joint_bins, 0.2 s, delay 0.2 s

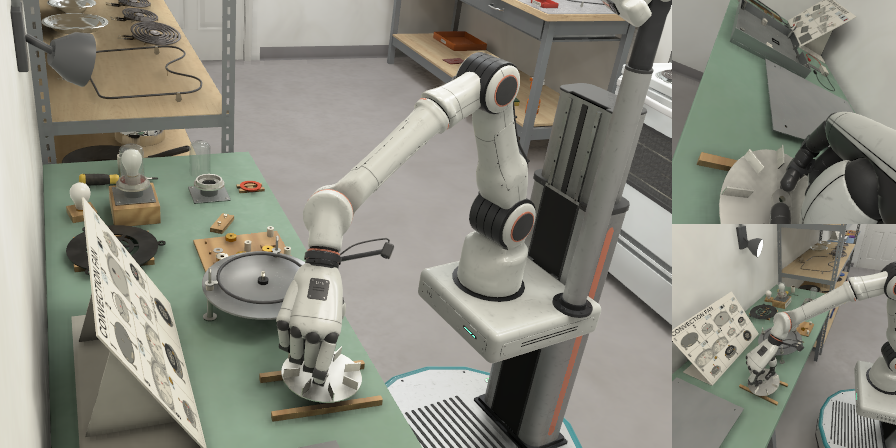R joints -9 16 107 39 44 -93, 622 216 40, 3 6 -100, 57 82 6, 7, tips 24 46 155, 25 84 157, 9 64 90, -14 61 80, -31 60 72. Torso joints 385. Base. Camera 1146 1112 919, -44 -76 -48, -88 47 8

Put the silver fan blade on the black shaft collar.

132 117 124 112 137 146 0 128 128 128 128 128 128 128 128 128 128 128 128 128 128 128 128 128 128 128
